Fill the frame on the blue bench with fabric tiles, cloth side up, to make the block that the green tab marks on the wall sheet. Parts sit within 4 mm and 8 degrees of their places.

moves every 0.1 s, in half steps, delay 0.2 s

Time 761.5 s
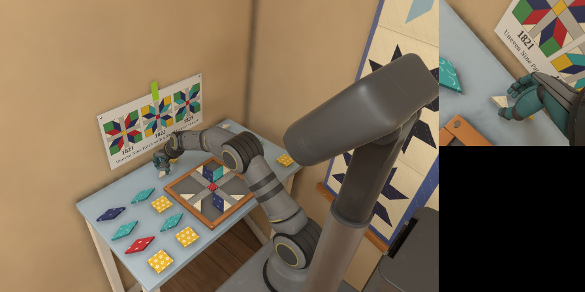C538 R450711480500600500426500567034t512516605i518562605m503563605e517630410

R500510500
hold
hold
Rt500504500i500497500m500497500
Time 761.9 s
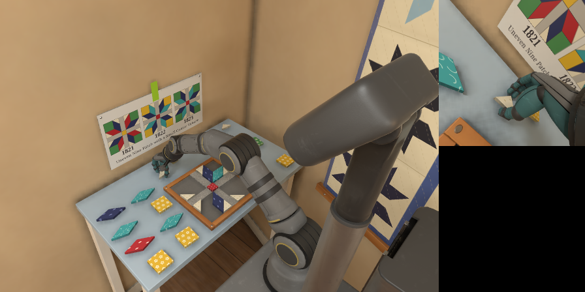C538 R449715480500600500426500567034t512516605i518562605m503563605e516632411

Rt500507500i500495500m500495500
Rm500494500
Rt500506500i500495500m500494500
Rt500505500i500495500m500494500
Rt500505500i500495500m500494500
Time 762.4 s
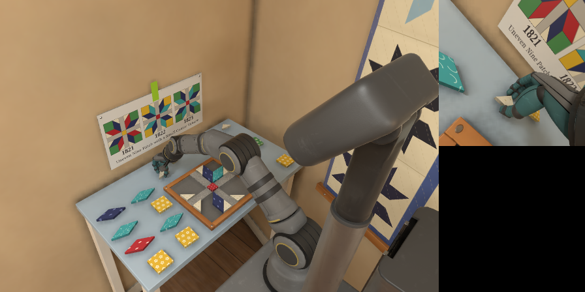C538 R449715480500600500426500567024t512522605i518558605m503558606e516632411

Rt500502499i500499499m501499499
Rt501507498i499497499m501498499
Rt501510496i499496498m501498498
Rt501510497
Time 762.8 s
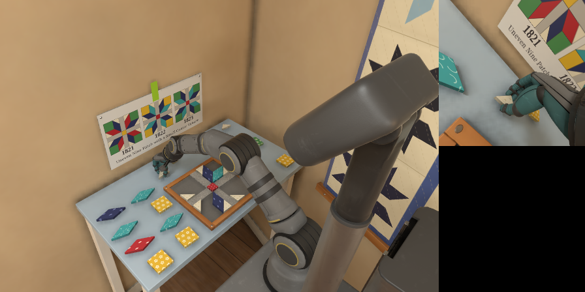C538 R449715480500600500426500567019t513524605i518555606m503554606e516632411

Rt500508498i500495499m500496499
Rm500496499
hold
hold
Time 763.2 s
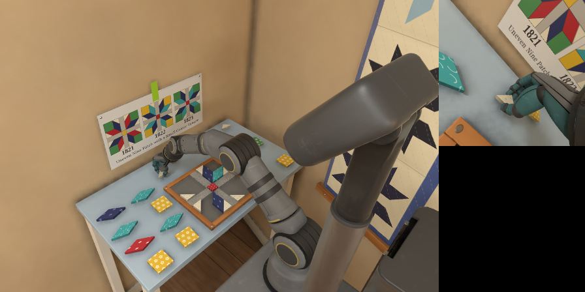C538 R449715480500600500426500567018t513525604i518555605m504555605e516632411

R502488501
R506474500501502498500
R523456499501508498500
R545448494500516500500
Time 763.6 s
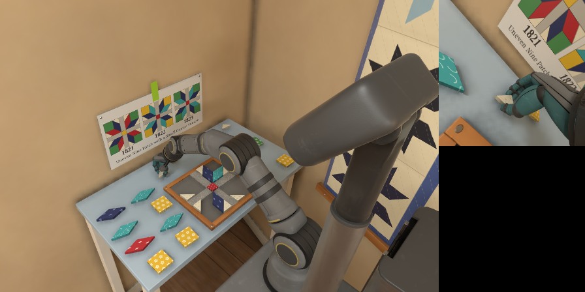C538 R449714480500600500426500567018t513525604i518555605m503555606e516632411

R578456493500526500500
R606474492500534500500
R623490490498538499500
R630498489498542499500
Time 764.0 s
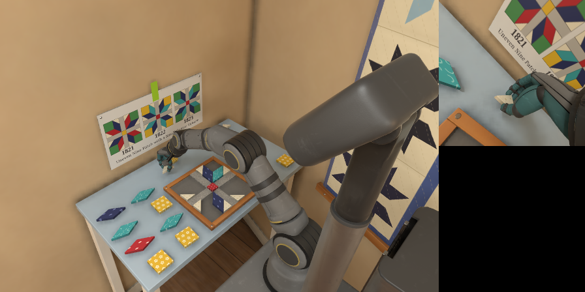C538 R456706479500600500432499573018t513525604i518555605m503555606e519625406

R630500489498542499500
R630500489498542499500
R630500489498542499500
R627500489498542499500
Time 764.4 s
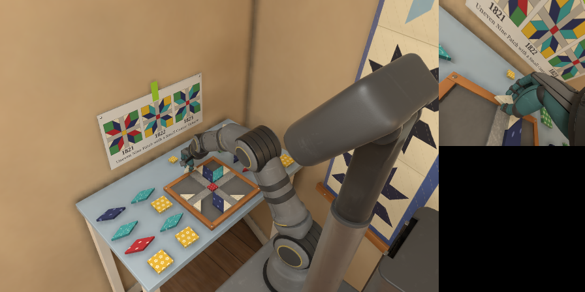C538 R478705477500600500452500588018t513525604i518555605m503555606e526616397

R627502489500540497500
R621502489500540497500
R609504491500534497500
R587508494500530500500
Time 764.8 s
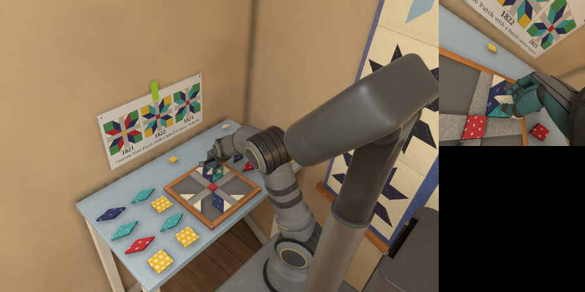C538 R501705474500600500476500597018t513525604i518555605m503555606e530612390

R561510497500520500500
R537512498498512499500
R518510500500506497500
hold
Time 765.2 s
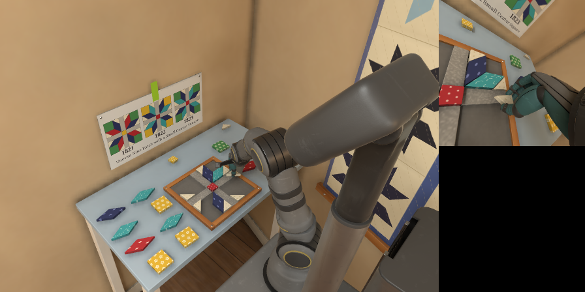C538 R518706473499600500495500600018t513525604i518555605m503555606e532610387

hold
hold
hold
hold
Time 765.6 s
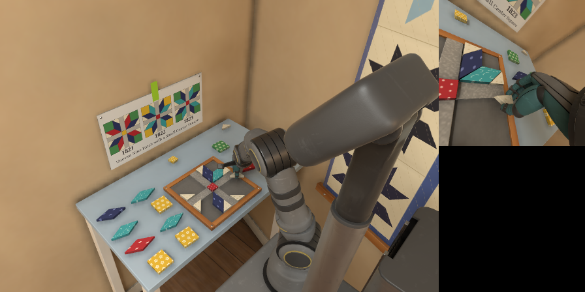C538 R520707472501600500497500600018t513525604i518555605m503555606e531610387

hold
R499500502
R499504502
R497506503
R499508502
R500508503
R502508501
R502508501
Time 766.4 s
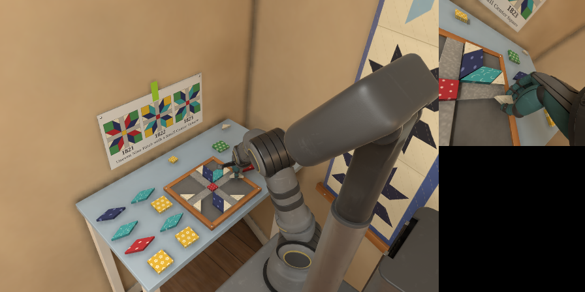C538 R520708473501600500497500600018t513525604i518555605m503555606e531611387

R500508500
R500508500
R499506502
R500504500
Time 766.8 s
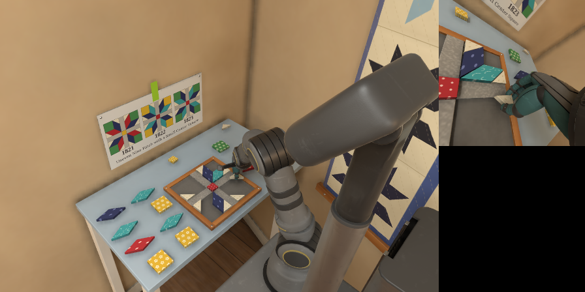C538 R520710473501600500497500600018t513525604i518555605m503555606e530611388

R500504500
R500504500t500504499i500498499m500498499
Rt499500500i500499500m500499500
Rt500499500i500501500m500501500
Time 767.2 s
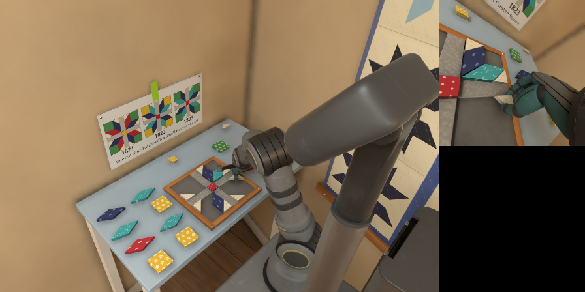C538 R520711473501600500497500600018t513525604i518555605m503555606e530611389

Rt500498500i500502500m500502500
Rt500498500i500503500m500503500
Rt500497500i500503500m500503500
Rt500496500i500503500m500504500
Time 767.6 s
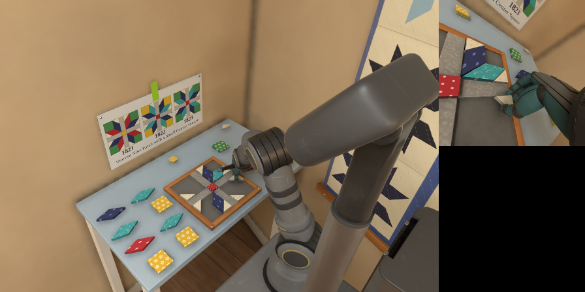C538 R520711473501600500497500600021t512523605i518556605m503556606e530612389

hold
Ri499501500m500501500
hold
hold
hold
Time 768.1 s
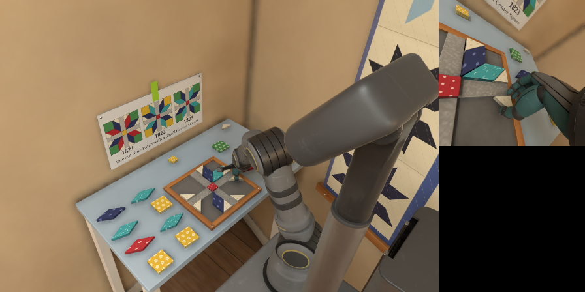C538 R520711473501600500497500600029t512519605i518560605m503560606e530612389

R502490501
R505478504499502502500t500498500i500502500m500502500
R521468513499510502500t500492500i500508500m500508500
R543468524500520500500t500487500i500513500m500513500
R565476535500530500500t500483500i500516500m500516500
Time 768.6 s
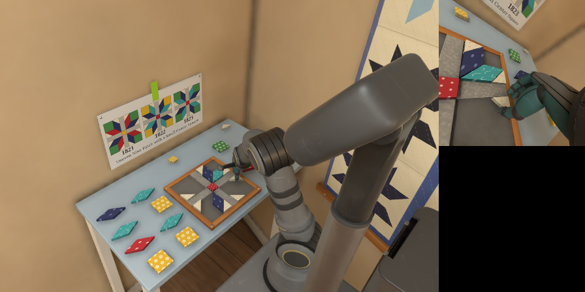C538 R520709473500600500498500600031t512518605i518561605m503561606e531611388

R581488544500538500500i500512500e474516520
R588496551500542500500e470522532
R591500551501542498500
R591500551501544498500
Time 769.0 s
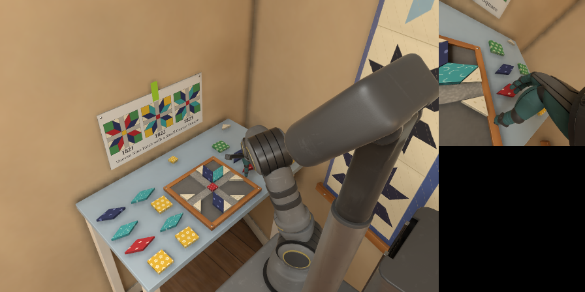C538 R532705479500600500517500599064t512501605i518578606m503577606e530612389

R590500549500544500500
R590500549500544500500
R590500549500542500500
R590502549501542498500
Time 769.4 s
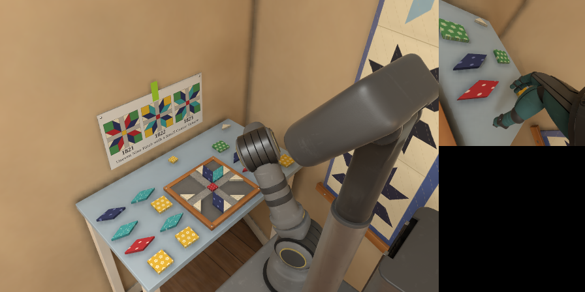C538 R548705488500600500543501590067t512500605i518579605m503578606e525617397

R585504545501540498500
R575508539501534498500
R562514533501528498500
R541518523500518500500
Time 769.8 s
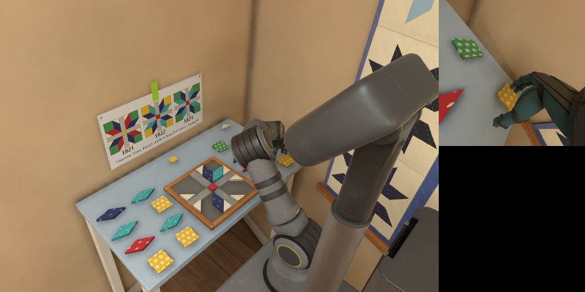C538 R564706496500600500565500576067t512500605i518579605m503578606e523624408

R522520514500512500500
R509512505
hold
hold
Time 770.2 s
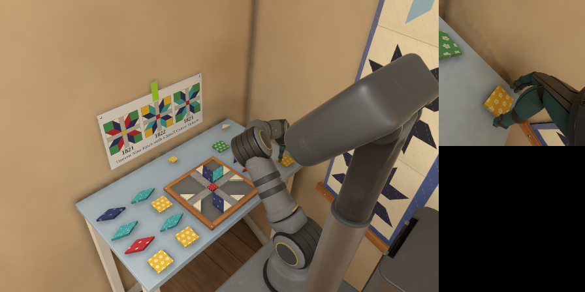C538 R571709500500600500573501568067t512500605i518579605m503578606e524630415

hold
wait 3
R500510506500498500500
R501522508t501502500i500498500m500498500
R501530508t501503500m500499499
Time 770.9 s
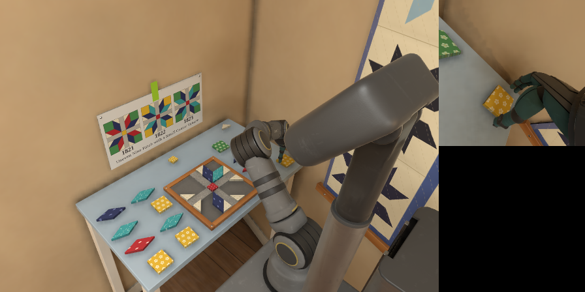C538 R571709500500600500573500568067t512500605i518579605m503578606e523631415

R500526506t501507500i500496500m500498499
R499518502t500501500i500499500m501500500
Rm500499500
R500502500
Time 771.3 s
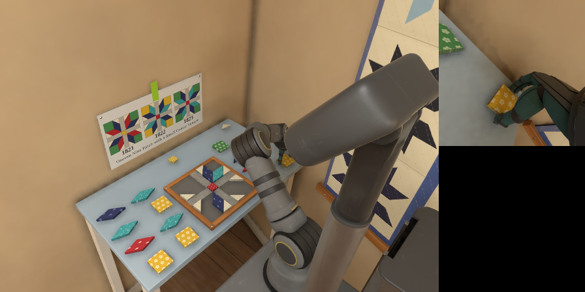C538 R572714501500600500573500569060t513504605i518576605m503577605e524633418

Rt500502500i500498500m500497500
Rt500508500i500492500m500492500
Rt500511500i500489500m500488500
Rt500503500i500497500m500496500
Rt500504500m500501500
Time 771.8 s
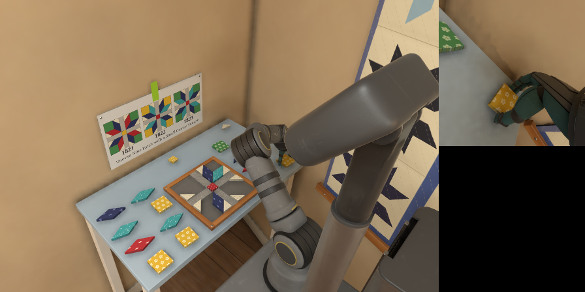C538 R572715501500600500573500569056t513505605i518573605m503574605e524633418

Rt500509500i500498500m500501500
Rt500508500
Rt500508500i500495500m500496500
Rm500496499
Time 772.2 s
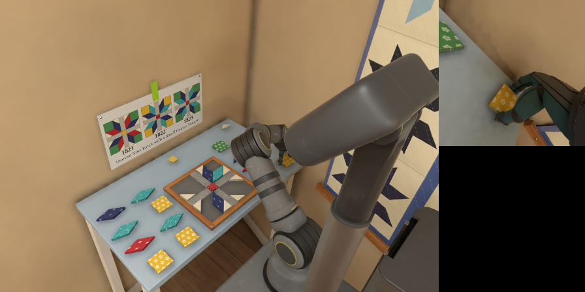C538 R572715501500600500573500569052t513507605i518572606m503572606e524633418

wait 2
R500486500
R496474499
R476456497500498500500
R450448493
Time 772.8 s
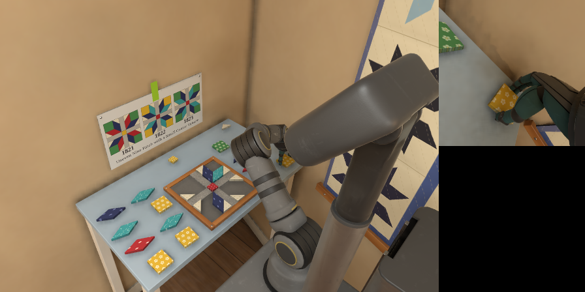C538 R572714501500600500573500569052t513507605i518571606m503572605e524633418

R416458487499498502500
R390478483496500502500
R374494480495500503500
R370500482495498503500
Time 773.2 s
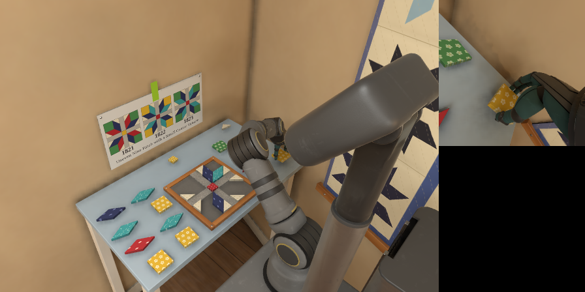C538 R564706500500600500572500570052t513507605i518571606m503572605e520630412

R371500480496498505500
R371500480496498505500
R371500480496500505500
R370500482496498505500
